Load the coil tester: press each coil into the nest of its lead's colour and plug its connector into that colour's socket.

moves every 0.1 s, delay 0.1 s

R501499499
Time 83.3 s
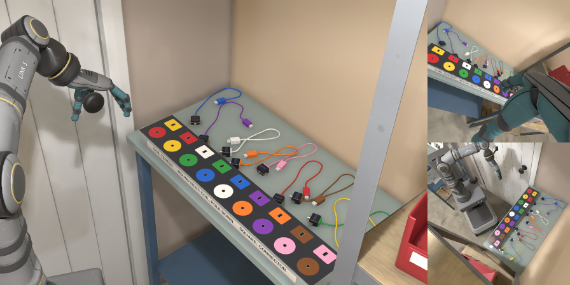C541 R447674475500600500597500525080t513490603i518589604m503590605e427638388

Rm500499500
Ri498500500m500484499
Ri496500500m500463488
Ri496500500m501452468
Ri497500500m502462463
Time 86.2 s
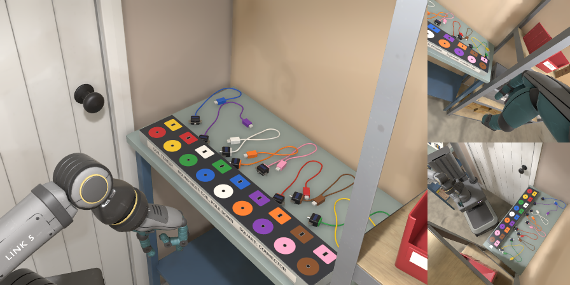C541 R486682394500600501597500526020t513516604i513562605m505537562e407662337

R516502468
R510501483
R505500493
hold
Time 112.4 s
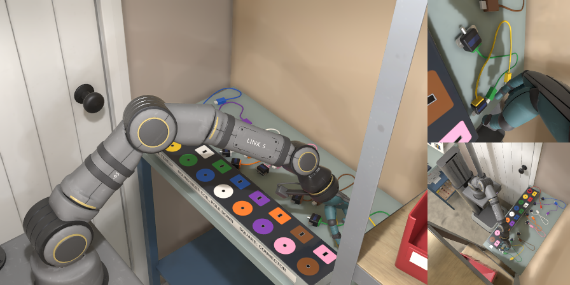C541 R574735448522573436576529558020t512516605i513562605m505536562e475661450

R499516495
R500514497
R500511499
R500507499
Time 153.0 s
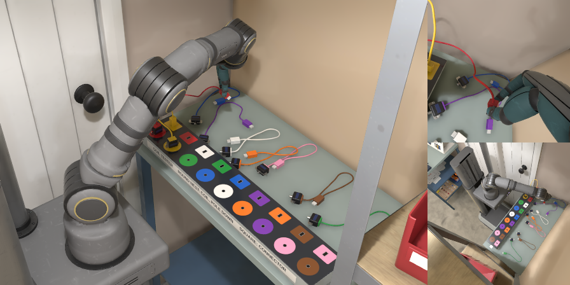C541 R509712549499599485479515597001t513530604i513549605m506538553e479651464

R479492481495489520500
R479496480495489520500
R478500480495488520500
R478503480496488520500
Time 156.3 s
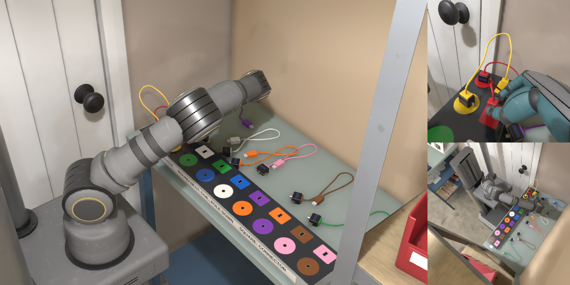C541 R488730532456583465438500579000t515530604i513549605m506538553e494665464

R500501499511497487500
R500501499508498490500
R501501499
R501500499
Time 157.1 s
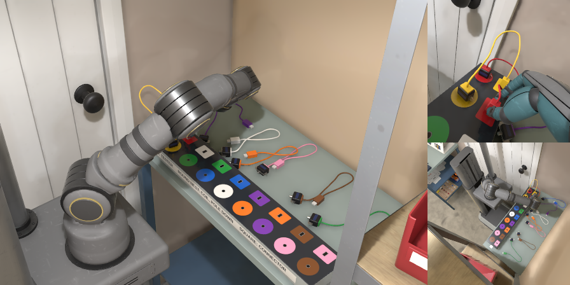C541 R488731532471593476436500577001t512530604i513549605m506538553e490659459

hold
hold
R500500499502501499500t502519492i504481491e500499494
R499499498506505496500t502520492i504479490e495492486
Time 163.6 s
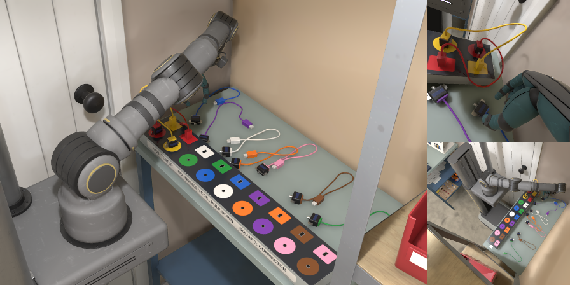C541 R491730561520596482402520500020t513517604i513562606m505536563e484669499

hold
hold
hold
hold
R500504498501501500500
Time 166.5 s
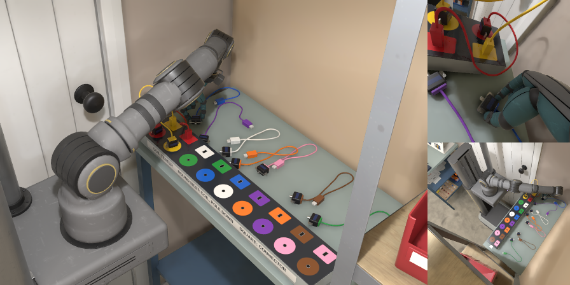C541 R491742561522596483403522501012t513521604i512555605m505536557e485673499

R503489500m500500498
R506477501501501499500
R509462501502504497500
R511452501504507494500t501511498m500501498
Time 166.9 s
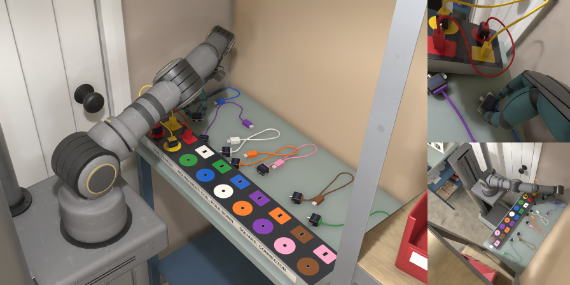C541 R492738562522596483403523502012t513521604i512555605m505536554e485672499

R511450499506509491500
R510451499508511488500
R510454498508513487500
R509455498509514486500
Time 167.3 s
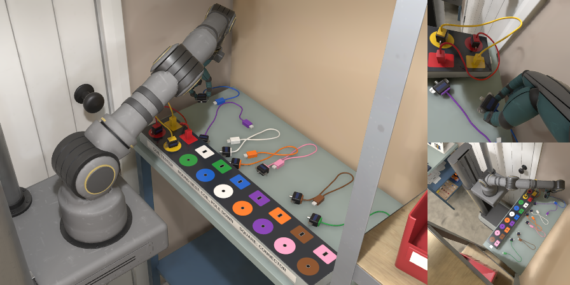C541 R495722562531594487407533514012t513521604i512555605m505537553e485661494

R509456497509514486500e492463475
R509456497509514486500
R510457497509514487500
R510457497509514487500
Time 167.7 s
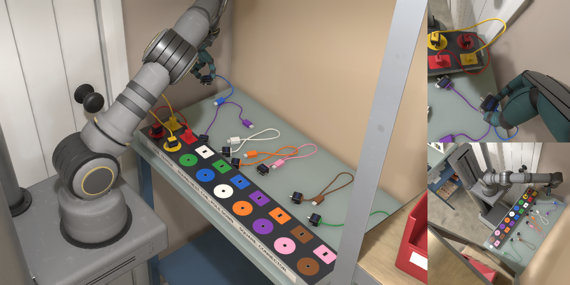C541 R499707562544589490417545533012t513521604i512555605m505537553e482648486

R510457497509514486500
R510457496509513486500
R510458496509513486500
R511458495509514486500
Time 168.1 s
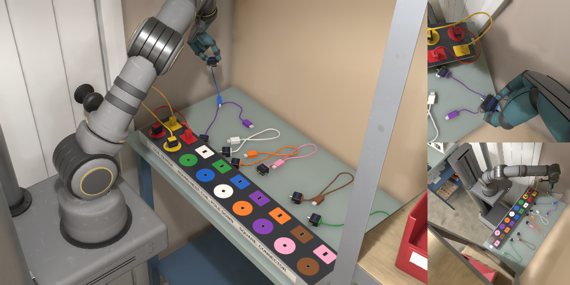C541 R503693561556582491431552550012t513521604i512555605m505537553e477639480

R511458496509514486500
R511457495509514486500
R512455495509513487500
R513455494508512488500
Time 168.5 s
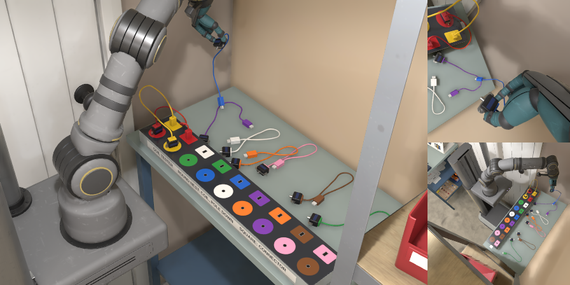C541 R506679559567573489449556565012t513521604i512555605m505537553e469632475

R513458494506509490500
R511465494504506493500
R507476496
hold
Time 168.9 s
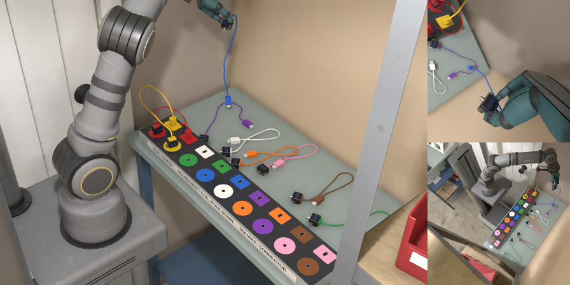C541 R510665558573567487462556574012t513521604i512555605m505537553e465629472

R502495499
hold
hold
hold
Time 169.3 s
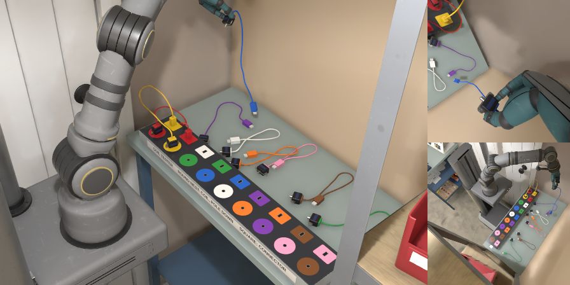C541 R511663557574566487463556574012t513521604i512555605m505537553e465629472

hold
hold
hold
hold
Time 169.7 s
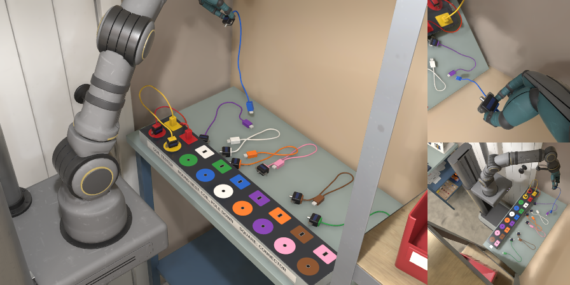C541 R511663557574566487463556574012t513521604i512555605m505537553e465629472

hold
hold
hold
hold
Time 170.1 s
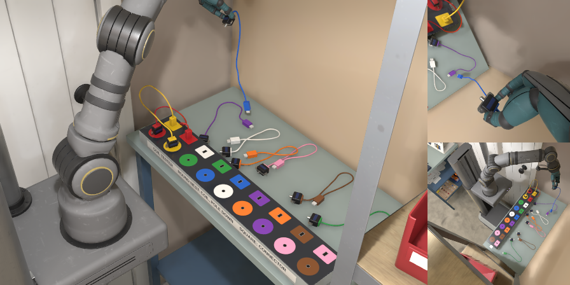C541 R511663557574566487463556574012t513521604i512555605m505537553e465629472

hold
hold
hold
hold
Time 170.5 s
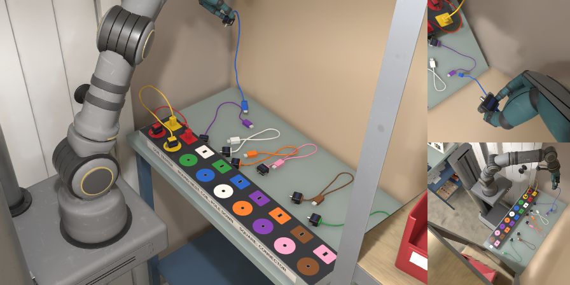C541 R511663557574566487463556574012t513521604i512555605m505537553e465629472

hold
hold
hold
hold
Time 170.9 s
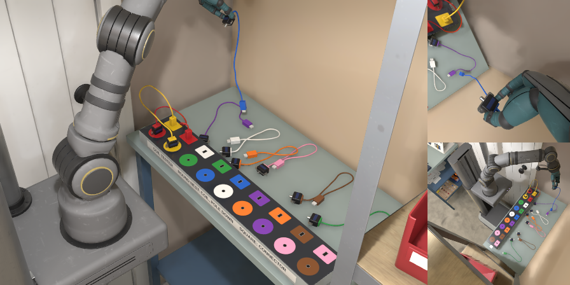C541 R511663557574566487463556574012t513521604i512555605m505537553e465629472

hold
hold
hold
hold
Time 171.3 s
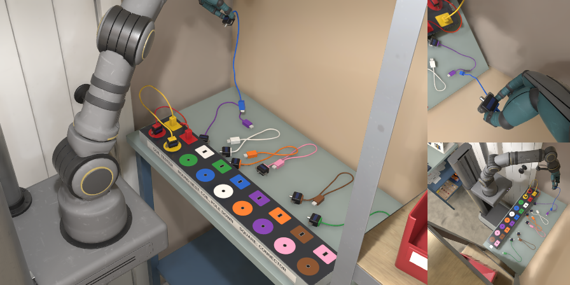C541 R511663557574566487463556574012t513521604i512555605m505537553e465629472

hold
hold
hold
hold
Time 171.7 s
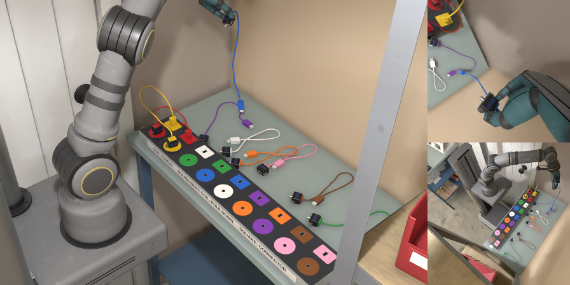C541 R511663557574566487463556574012t513521604i512555605m505537553e465629472

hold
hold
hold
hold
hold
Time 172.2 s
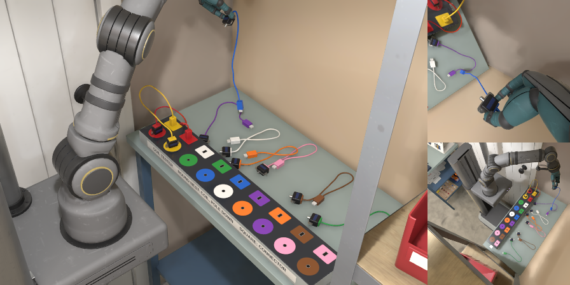C541 R511663557574566487463556574012t513521604i512555605m505537553e465629472

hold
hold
B500497500
B500487500
B499473500
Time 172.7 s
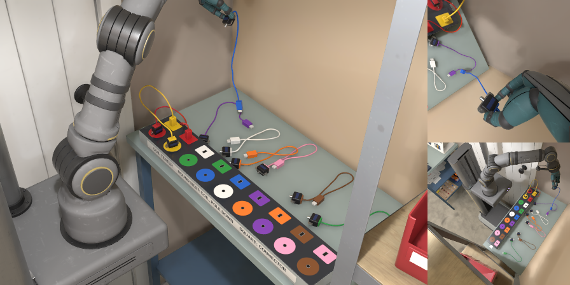C541 R511664557574566487463556574012t513521604i512555605m505537553e465629472

B499459500
B499449500
B499442499
B499440499
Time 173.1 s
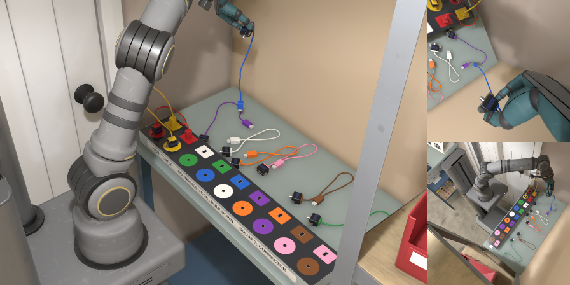C541 R523663542574566487463556574012t513521604i512555605m505537553e475629459

B500441500
B500446500
B499454500
B499465500
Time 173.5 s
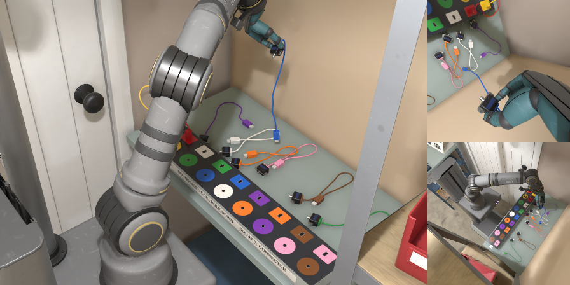C541 R539663522574566487463556574012t513521604i512555605m505537553e490629439

B500479500
hold
hold
R498500502500501500500
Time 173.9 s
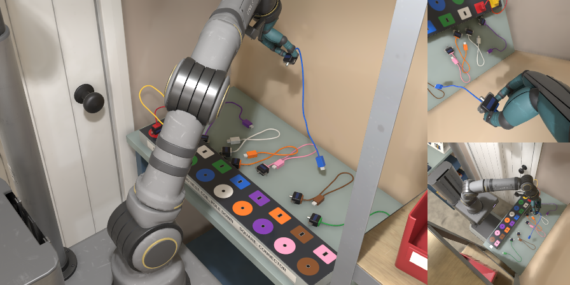C541 R543663516574566487463556574012t513521604i512555605m505537553e497629431

hold
hold
hold
hold
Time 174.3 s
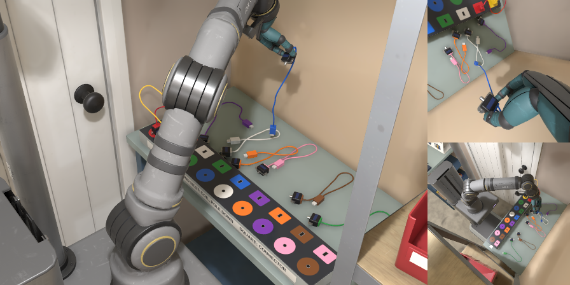C541 R543663516574566487463556575012t513521604i512555605m505537553e496629432

hold
hold
hold
hold
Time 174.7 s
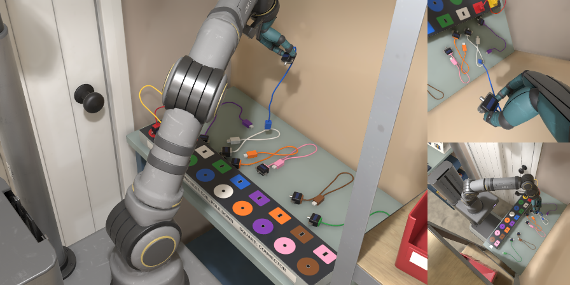C541 R543663516574566486463556575012t513521604i512555605m505537553e496629432

hold
hold
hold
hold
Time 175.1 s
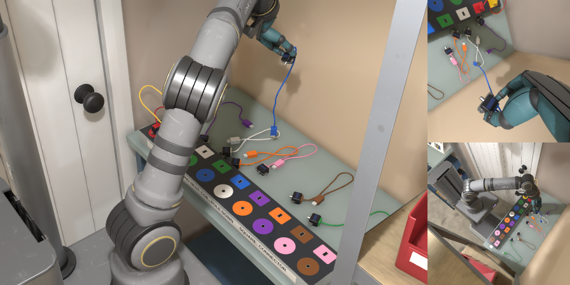C541 R543663516574566486463556575012t513521604i512555605m505537553e496629432

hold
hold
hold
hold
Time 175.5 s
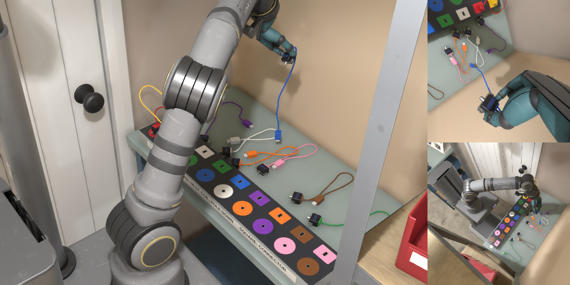C541 R543663516574566486463556575012t513521604i512555605m505537553e496629432

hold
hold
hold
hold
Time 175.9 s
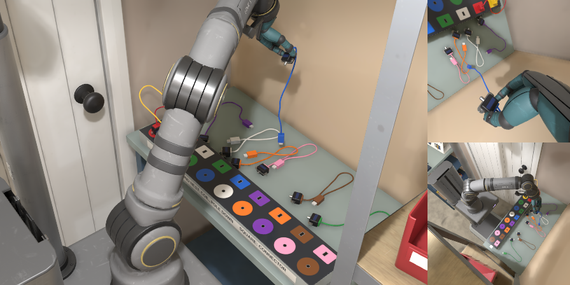C541 R543663516574566486463556575012t513521604i512555605m505537553e496629432

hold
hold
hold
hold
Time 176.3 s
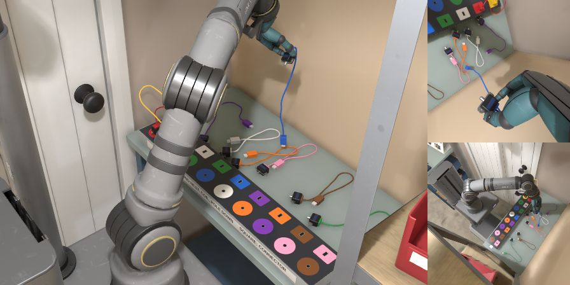C541 R543663516574566486463556575012t513521604i512555605m505537553e496629432

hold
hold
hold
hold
